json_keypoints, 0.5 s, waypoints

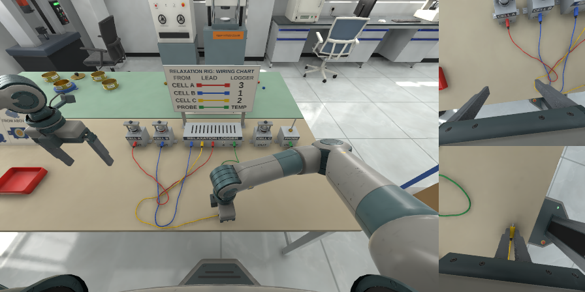R 352 -14 835, 0 0 -100, -99 -16 0, 12. L 464 449 1027, 0 0 -100, 0 -100 0, 128. Base. Head 0 49. Camera 133 2 1487, 66 0 -75, 0 -100 0
{"right": {"points": [351.9, -14.1, 955.0, 367.9, -11.5, 835.0, 335.8, -16.6, 835.0]}, "left": {"points": [463.7, 449.7, 1146.5, 463.6, 375.5, 1026.7, 463.4, 523.5, 1026.4]}, "base": [0.0, 0.0, 0.000], "head": [0.000, 0.850]}

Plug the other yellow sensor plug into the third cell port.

{"right": {"points": [380.7, -36.4, 1016.4, 390.3, -32.7, 896.4, 371.1, -38.6, 896.4]}, "left": {"points": [463.5, 448.9, 1146.9, 463.6, 374.7, 1027.0, 463.4, 522.7, 1026.8]}, "base": [0.0, 0.1, 0.000]}
